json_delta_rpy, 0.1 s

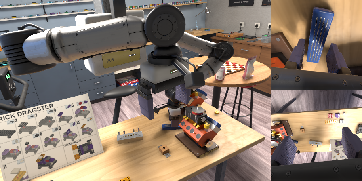R 603 -148 432, 0 0 -100, 0 -100 0, 94. L 264 185 43, 0 0 -100, -86 51 0, 46. Base. Camera 889 -380 645, -79 43 -43, 51 85 -8

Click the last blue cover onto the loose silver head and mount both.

{"left": {"position": {"x": 0.3, "y": -0.3, "z": -2.6}}}
